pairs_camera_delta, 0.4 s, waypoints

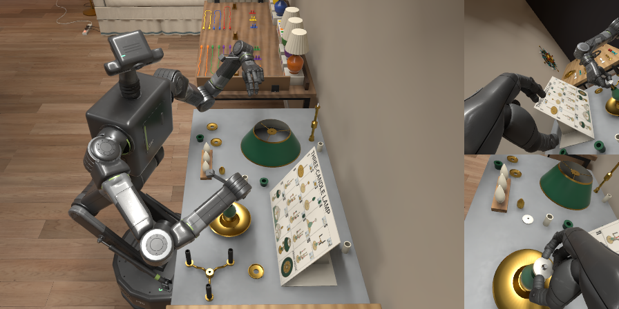R -14 168 1376, -30 67 68, 39 -56 73, 15, tips 16 25 107, 18 66 108, 6 45 62, -10 43 56, -22 42 50. L 81 -256 1520, 15 99 6, -18 -4 98, 63, tips 15 -8 125, 24 -85 126, 6 -86 125, -10 -41 66, -21 -39 59. Base. Camera 1197, 0 -73 -69

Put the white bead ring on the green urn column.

R: position x=+1 y=+8 z=+7 grip=-15 thumb thumb_x=+1 thumb_y=+9 thumb_z=-4 index index_x=+1 index_y=-10 index_z=-4 middle middle_x=+0 middle_y=+0 middle_z=+0 ring ring_x=+0 ring_y=-1 ring_z=+0 little little_x=+0 little_y=+0 little_z=+0 | L: position x=+0 y=+0 z=+0 grip=-1 thumb thumb_x=+0 thumb_y=+0 thumb_z=+0 index index_x=+0 index_y=+0 index_z=+0 middle middle_x=+0 middle_y=+0 middle_z=+0 ring ring_x=+0 ring_y=+0 ring_z=+0 little little_x=+0 little_y=+0 little_z=+0 | base forward=+0 left=+0 turn_left=+0.0
